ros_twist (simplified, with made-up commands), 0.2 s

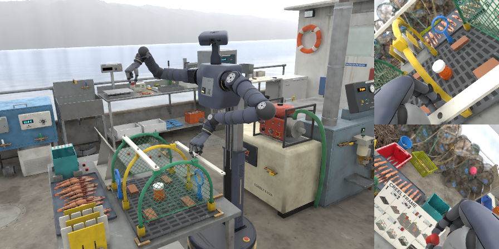R 500 -319 574, 0 0 -100, 100 9 0, 5, tips 15 33 125, 15 61 125, 7 45 64, -10 42 57, -22 41 52. L 359 237 211, 0 0 -100, -100 3 0, 18, tips 15 -28 124, 23 -62 125, 6 -62 125, -10 -42 56, -22 -42 51. Base. Camera 1111 1445 829, -48 -83 -29, -86 51 -3

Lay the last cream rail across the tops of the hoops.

right_twist: {linear: {x: 0.000, y: 0.000, z: 0.000}, angular: {x: 0.00, y: 0.00, z: 0.00}}
right_gripper: {position: 0.000}
right_thumb: {thumb_x: 0.000, thumb_y: 0.000, thumb_z: 0.000}
right_index: {index_x: 0.000, index_y: 0.000, index_z: 0.000}
right_middle: {middle_x: 0.000, middle_y: 0.000, middle_z: 0.000}
right_ring: {ring_x: 0.000, ring_y: 0.000, ring_z: 0.000}
right_little: {little_x: 0.000, little_y: 0.000, little_z: 0.000}
left_twist: {linear: {x: 0.118, y: -0.006, z: 0.208}, angular: {x: 0.00, y: 0.00, z: 0.00}}
left_gripper: {position: 0.004}
left_thumb: {thumb_x: 0.000, thumb_y: 0.000, thumb_z: 0.000}
left_index: {index_x: 0.000, index_y: 0.000, index_z: 0.000}
left_middle: {middle_x: 0.000, middle_y: 0.000, middle_z: 0.000}
left_ring: {ring_x: 0.000, ring_y: 0.000, ring_z: 0.000}
left_little: {little_x: 0.000, little_y: 0.000, little_z: 0.000}
cmd_vel: {linear: {x: 0.000, y: 0.000}, angular: {z: 0.00}}
